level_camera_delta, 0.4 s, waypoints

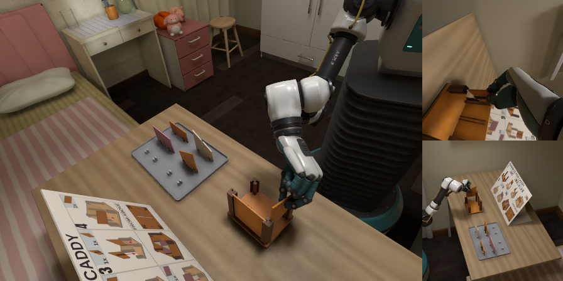R 116 468 263, -42 79 -45, 63 -10 -77, 1, tips 15 37 125, 24 51 126, 6 54 125, -10 41 62, -22 40 56. Base. Camera 601, -8 71 70, 99 11 0

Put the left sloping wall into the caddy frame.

R500511500499501500499t501505499i499497499m500499499r500500500l500500500 B500501500
